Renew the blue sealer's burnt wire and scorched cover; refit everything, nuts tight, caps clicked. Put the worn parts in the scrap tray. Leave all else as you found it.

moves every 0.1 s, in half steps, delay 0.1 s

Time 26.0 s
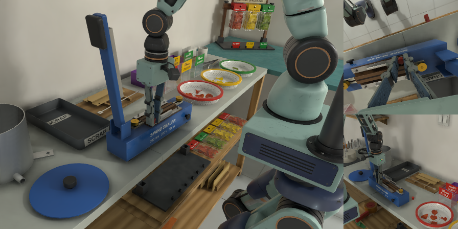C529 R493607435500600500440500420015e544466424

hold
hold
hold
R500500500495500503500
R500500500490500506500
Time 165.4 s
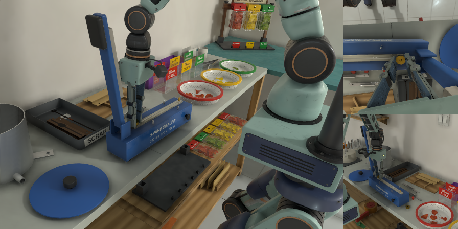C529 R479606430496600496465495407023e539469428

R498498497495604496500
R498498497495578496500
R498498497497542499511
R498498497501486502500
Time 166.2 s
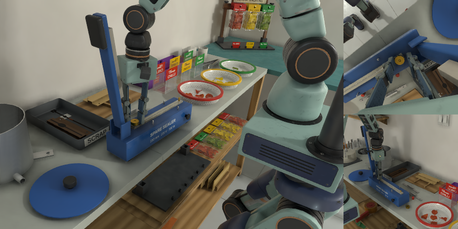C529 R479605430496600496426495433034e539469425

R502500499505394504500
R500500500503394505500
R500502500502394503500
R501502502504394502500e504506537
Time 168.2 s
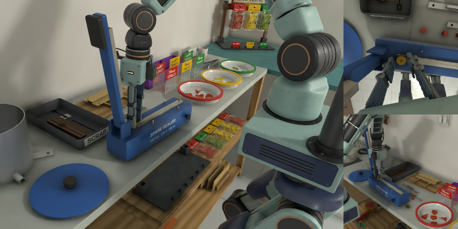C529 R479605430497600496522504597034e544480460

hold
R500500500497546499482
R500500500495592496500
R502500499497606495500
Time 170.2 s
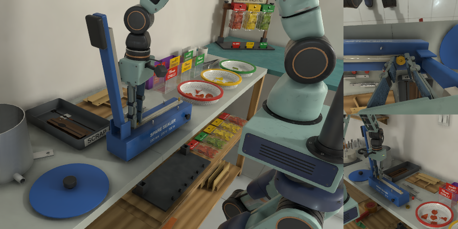C529 R479606430497600496457495410023e539469428

R495498499496576498500
R496498498497558499500
R502500499501474502500
R502500499501454502500
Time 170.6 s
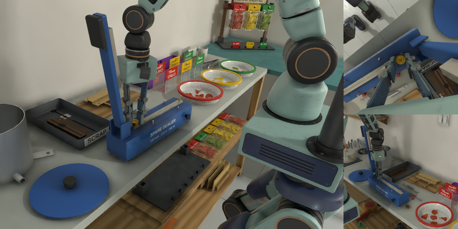C529 R479605430498600496417496444024e538469424

R500500500
hold
hold
R500500500500500500511
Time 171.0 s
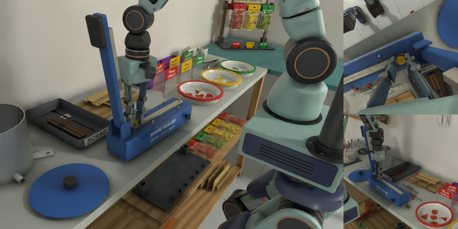C529 R479605430498600496430496428023e538469425

hold
hold
hold
hold
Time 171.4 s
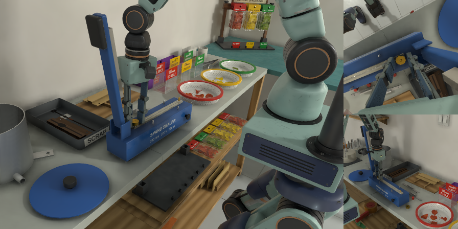C529 R479605430498600496430496428034e538469425

hold
R501482502
R507466508500498500500
R520462525500482500500
R534470545500462500500
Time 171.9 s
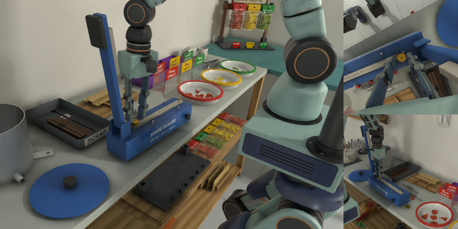C529 R480601431498600496432496427034e541468425

R548484564502446499500
R557494575502438499500
R563500581502434499500
R563500584503434501500
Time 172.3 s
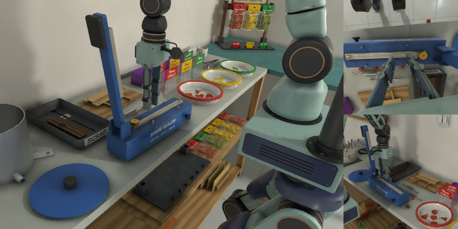C529 R491597446499600496467496406034e550464430

R562502582503434501500
R561500580503434501500
R561500580504434500500
R562502582504434500500
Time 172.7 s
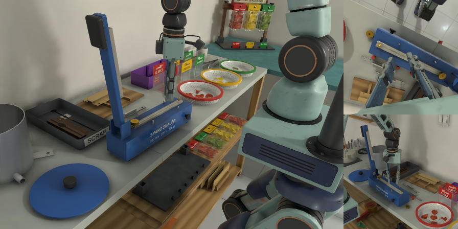C529 R505598464500600498517498401034e557463436

R561506580502434499500
R560512579502434499500
R548534564503438501500
R537558550503442501500
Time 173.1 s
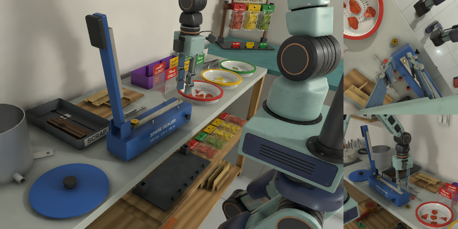C529 R518600481500600499562499421034e563464444

R521574527503462501500
R509576511503482501500
R501560502
R500540500
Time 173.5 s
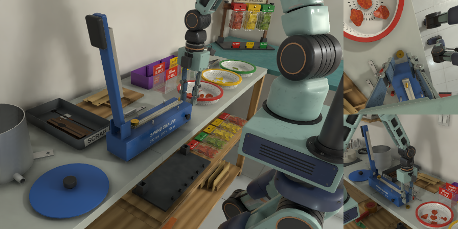C529 R522614487499600499579500438034e560470456

R500518500
R499504498500500500500
hold
hold
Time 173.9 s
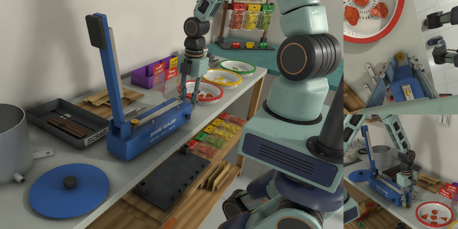C529 R522619487500600500579500439034e557473459

R501512502
R501526502502500499500
R499532503
R500530500
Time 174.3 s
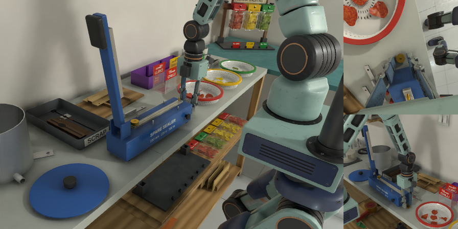C529 R522623487500600500579500439034e555474461

R500520500
R500510500
hold
R500504500500500500482
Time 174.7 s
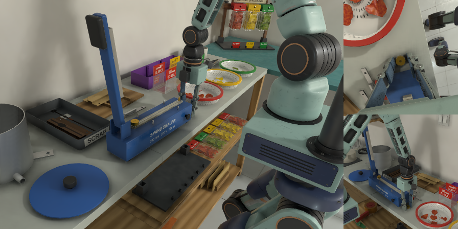C529 R522626487500600500579500439034e553477463

hold
hold
hold
hold
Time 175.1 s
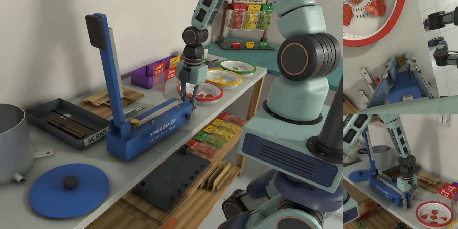C529 R522626487500600500579500439022e553477463

hold
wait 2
R500482500
R500460500
R500434500
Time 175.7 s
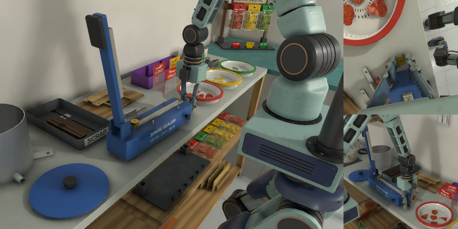C529 R522623487500600501579500439022e553476462

R498422501500494500500
R500430500500466500500
R498444497497434499500
R496454493499410498500
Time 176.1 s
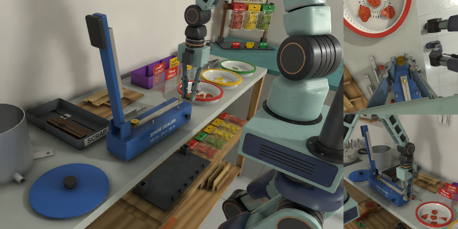C529 R522608487500600501589501454022e562468454

R493458485500398500500
R489466474500396500500
R485476467500396500500
R482488462499394498500
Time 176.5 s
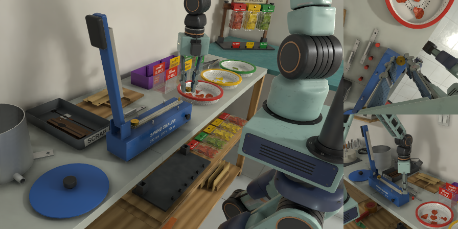C529 R520600484500600501598500518022e569465450

R481494460499398498500
R483500464498420501500
R487502471498446501500e508504514
R492502484500472500500e508506514
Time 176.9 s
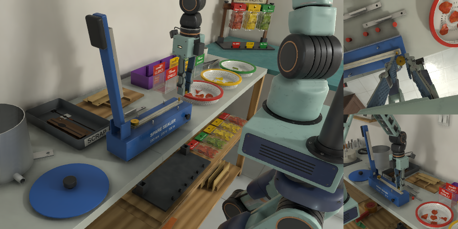C529 R516599474500600501558499582022e571464450

Re504504507
R498500501498500501500
hold
R500500500
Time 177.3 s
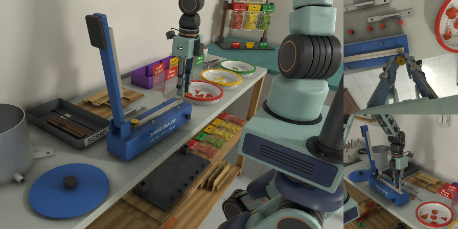C529 R515599473500600500551500586022e573465452

R499500498
R493502504
R486506511
R486510511e495514526
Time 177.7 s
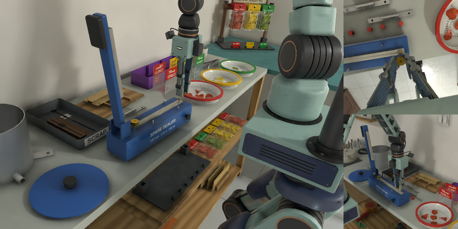C529 R514599474500600500552500586022e572466453

R491512508e498514527
R496512505e497510518
R498512501
R500512500
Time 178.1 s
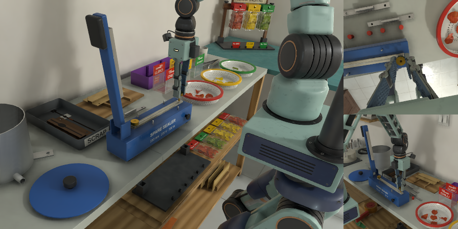C529 R512602475500600500552500586022e571468458

R500512500
R500512500
R500512500
hold
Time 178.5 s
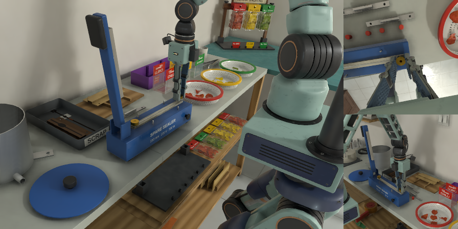C529 R512605475500600500552500586022e570469459

R500502500
hold
hold
R500500500500538500507
R500500500500578500500
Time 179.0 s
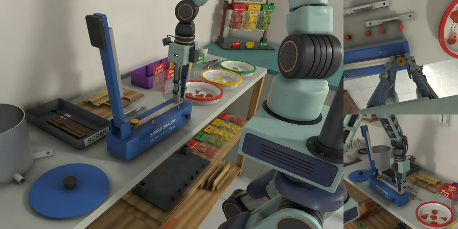C529 R512605475500600500555500584022e570470460

R500500500500598500500
R500500500500604500500
R499500498500606500500
R499500498500608500500
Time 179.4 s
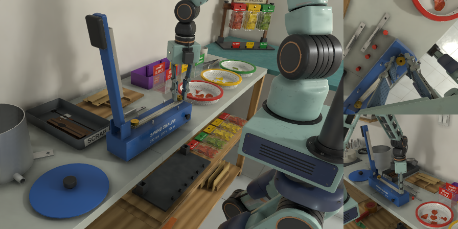C529 R513605475500600500594500534022e566468455

R499500498500606500500
R499500498500606500500
R497500499500606500500
R497500499500606500500
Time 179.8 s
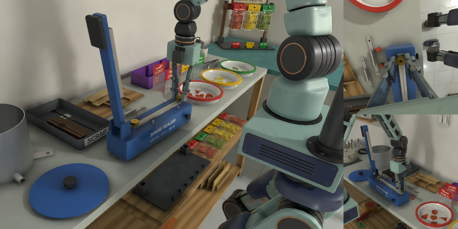C529 R513605475500600500584500446022e561466450

R497500499500606500500
R497500499500606500500
R497500499500608500500
R496500500500606500500
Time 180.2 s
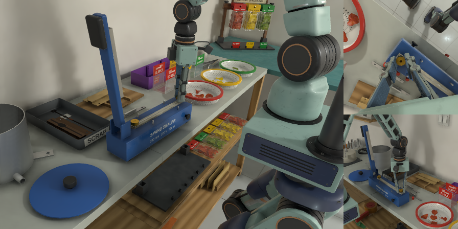C529 R513605475501600500519500402022e558466445

R496500500501606502500
R496500500501608502500
R497500502500606500500
R497500502500608500500
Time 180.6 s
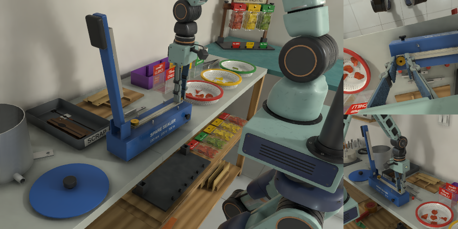C529 R513605475501600500442500419022e554465441

R497500502501608502500
R497500502501608502500
R497500502501608502500
R497500502500606500500
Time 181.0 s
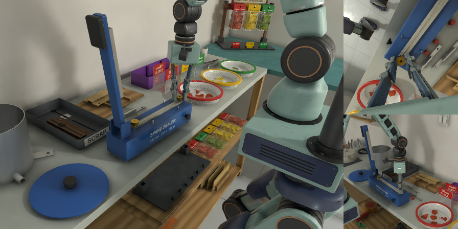C529 R513605475500600500401500488022e551466437

R497500502500606500500
R498500501500606500500
R499500503502608499500
R499500503502606499500
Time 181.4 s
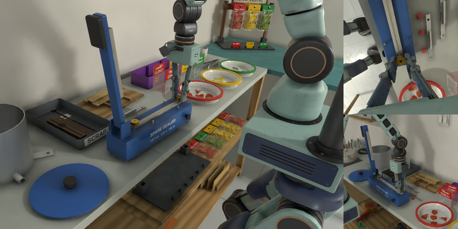C529 R513605475500600499423501563022e547466434

R498500501500606500500
R498500501500606500500
R500500500502608499500
R500500500502608499500
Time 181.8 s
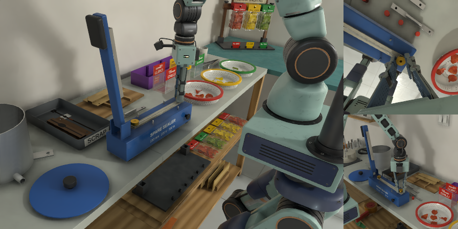C529 R513605475500600500483500599022e543467429

R500500500500608500500
R500500500500602500500
R500500500500578500500
R499500498500542500511
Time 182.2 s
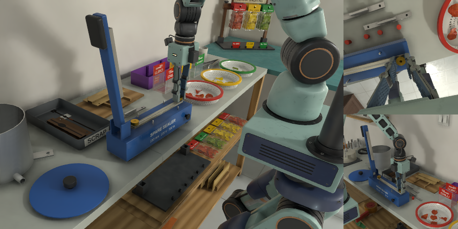C529 R513605475500600500565500576022e538469424

R499498498500484500500
R500494500500432500500
R501494502500406500500
R500498500500394500500
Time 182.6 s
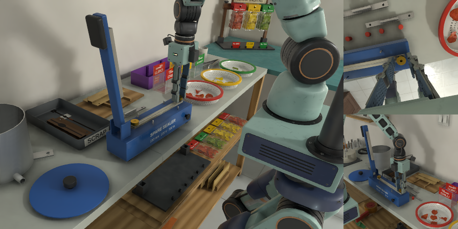C529 R512605475500600500546500589033e539469424

R500500500500392500500
R500500500500392500500
R500500500500392500500
R500500500500392500500
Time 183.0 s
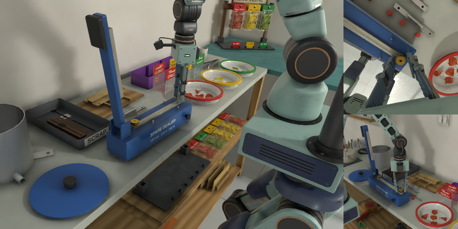C529 R512605475500600500467500594033e544467429

R500500500500392500500
R502500499500392500500
R500500500500392500500
R500500500500392500500
